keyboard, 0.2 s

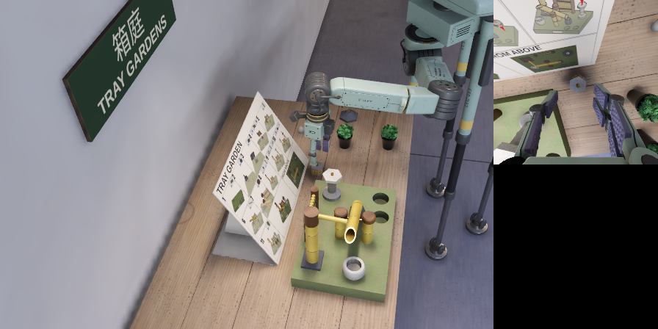R 106 1151 1215, 0 100 0, 45 0 90, 61. Base. Camera 2091, -7 69 72, 100 10 0

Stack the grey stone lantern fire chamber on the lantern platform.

> a1 f8 w5 e2
